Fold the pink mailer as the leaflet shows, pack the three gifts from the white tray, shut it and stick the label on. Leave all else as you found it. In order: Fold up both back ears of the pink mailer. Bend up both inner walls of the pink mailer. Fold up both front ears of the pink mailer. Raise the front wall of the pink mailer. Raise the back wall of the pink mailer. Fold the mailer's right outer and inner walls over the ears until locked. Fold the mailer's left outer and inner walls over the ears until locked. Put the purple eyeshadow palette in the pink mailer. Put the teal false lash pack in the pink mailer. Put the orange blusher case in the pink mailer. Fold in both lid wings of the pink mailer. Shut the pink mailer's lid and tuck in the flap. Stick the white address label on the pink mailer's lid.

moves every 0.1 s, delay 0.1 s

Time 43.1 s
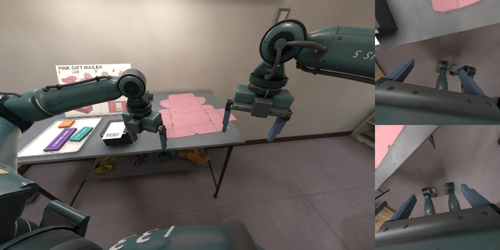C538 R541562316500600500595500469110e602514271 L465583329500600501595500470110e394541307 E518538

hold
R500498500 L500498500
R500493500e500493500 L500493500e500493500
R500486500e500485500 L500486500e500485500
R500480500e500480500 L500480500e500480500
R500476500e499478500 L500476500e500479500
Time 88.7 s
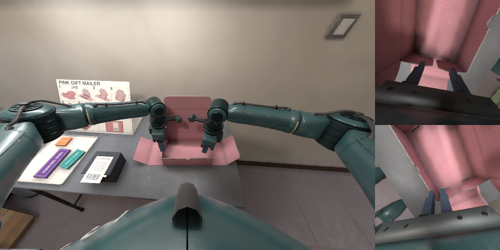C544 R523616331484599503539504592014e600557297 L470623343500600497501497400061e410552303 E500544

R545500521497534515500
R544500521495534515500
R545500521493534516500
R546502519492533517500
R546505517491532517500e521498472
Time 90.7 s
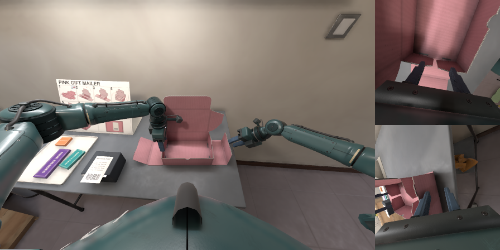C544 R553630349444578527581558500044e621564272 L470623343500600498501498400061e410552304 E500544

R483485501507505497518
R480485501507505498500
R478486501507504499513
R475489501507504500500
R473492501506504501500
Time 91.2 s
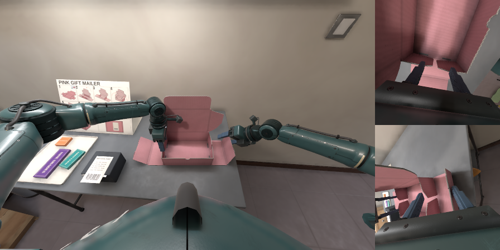C544 R542622349450575543583555500070e621563273 L470623343500600498501498400061e410552304 E500544

R472497501505504502500
R472502501505503503500
R472506501503502503500
R473508501501501501493
R479510502500500499500
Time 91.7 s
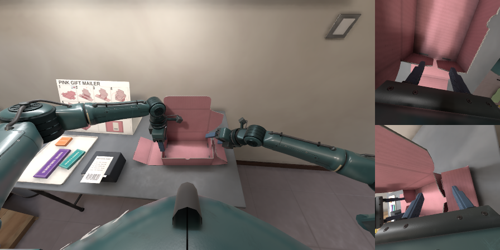C544 R527623349450570551582558500069e615571277 L470623343500600498501498400061e410552304 E500544

R485511501499500496488e488506511
R492511501499500490500
R497510501499500484492
R500510501499500482500
R501511501499500482493
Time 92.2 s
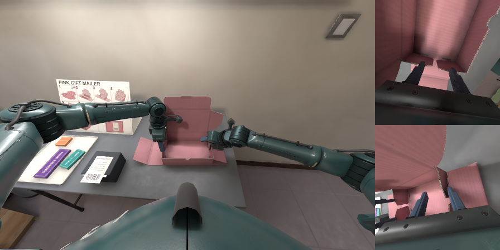C544 R523628349466580550592539500049e607573285 L470623343500600498501498400061e410552304 E500544

R502512501500500482500
R502511501500500482492
R503511501499500482500
R503509501499500483500
R503506501499500489500
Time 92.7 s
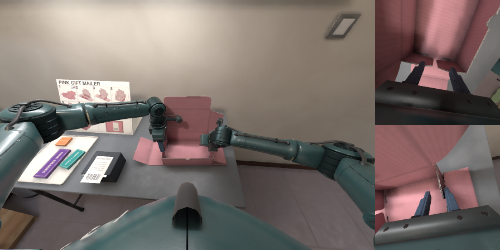C544 R524633349494586550600506501034e596574293 L470623343501600498501498400061e410552304 E500544

Re497497504
hold
hold
R503504501500501499491
R506506501500501498482
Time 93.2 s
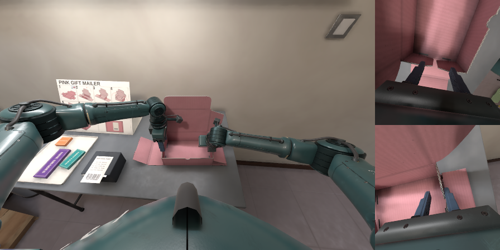C544 R525633349498586550600503500032e595573294 L470623343501600498501498400061e410552304 E500544

R507507501
R506506501500500500486
R505505501
R503505500
R503508501499500499500
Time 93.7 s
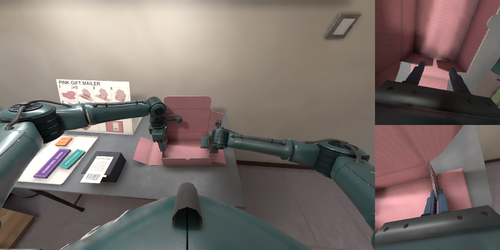C544 R527635349498586551600502500006e597574292 L470623343501600498501498400061e410552304 E500544

R503510501
R503511501
R504513501
R504515501
R504515501
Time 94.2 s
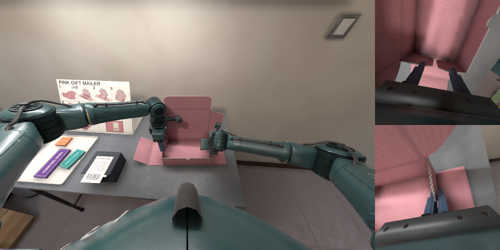C544 R527640349498586550600502501006e596576292 L470623344501600498501498400060e410552304 E500544

R504516500 L499514496
R504519500
hold
R505519500
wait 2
R503508500
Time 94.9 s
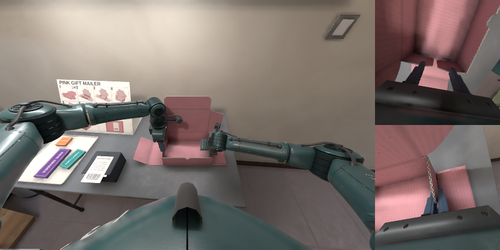C544 R527640350498587550600502501006e596576292 L470623344501600499501499400060e410552304 E500544

R501498500500500499508e502495502
R499487500
R499476500500501499507
R500470499494501500500
R499467498488500501514
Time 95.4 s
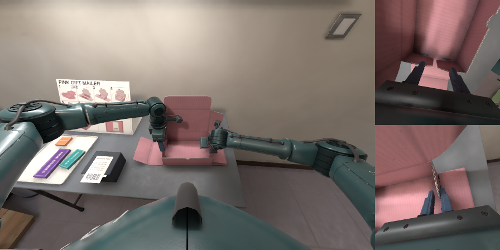C544 R527633349499587548600501501016e597572294 L470623343500600498501498400061e410552304 E500544

R501465496484499503500
R505467493481499506540
R512474491479499508540
R518482490480498510540
R520490490483498511540
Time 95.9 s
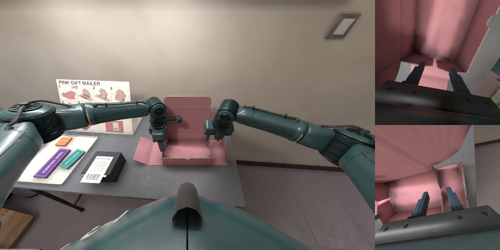C544 R530616344489598517599511501053e602563294 L470623343500600498501498400061e410552303 E500544

R518496492486498509540
R511499496491498505540
R503500500497499502535
hold
hold
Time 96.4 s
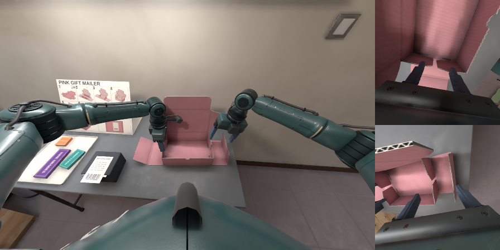C544 R537613341477597500597523501098e605563291 L470623343500600498501498400061e410552303 E500544

R500502501
hold
hold
hold
R500501502
R499501503
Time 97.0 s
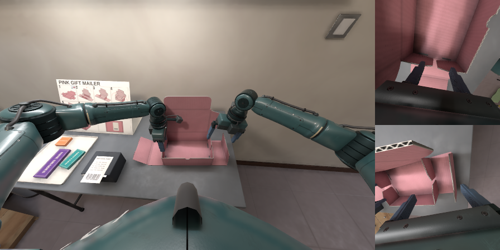C544 R537614342478597500597522501110e605563291 L470623343500600498501498400061e410552304 E500544

R499501502
hold
hold
R500514510505501498500e499500501
R500528519510502495500
R500539520511502495500
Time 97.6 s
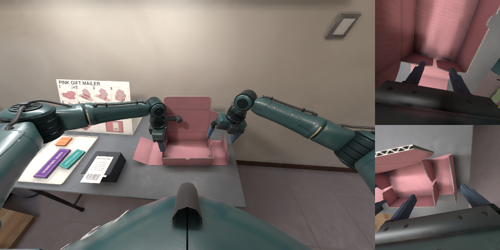C544 R537618345480598505598520501110e604564292 L470623343500600498501498400061e410552304 E500544

R500545516510502496500
R501540509506501498500
R500530504
R500520502
R499514501
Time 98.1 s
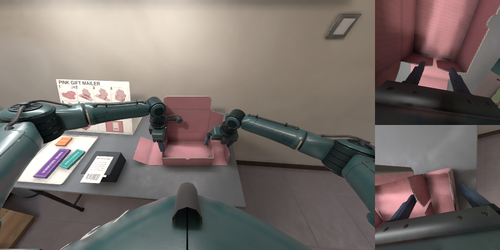C544 R537637350485597517599515501110e601571291 L470623343500600497501497400061e410552303 E500544

R493508501
R488503500
R491498500
R496494501
R494489501501500502500
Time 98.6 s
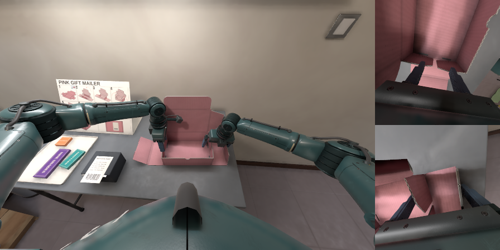C544 R534639350485597517599515501110e599572292 L470623343500600497501497400061e410552303 E500544

R493485501502500505500
R491481501504501509500
R489479500506501512500e514495491
R485479500509502514500
R482479500510503517500
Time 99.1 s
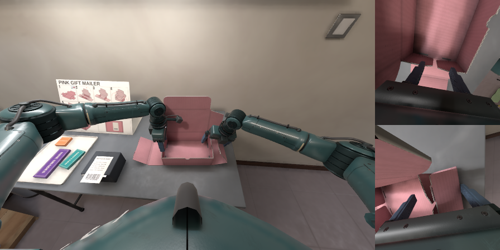C544 R531630350474593525596527500110e605570288 L470623343500600497501497400061e410552304 E500544

R481481500511504520500
R478483500512504522500
R477489499511505520500
R476496499509505518500
R481503499504502513500
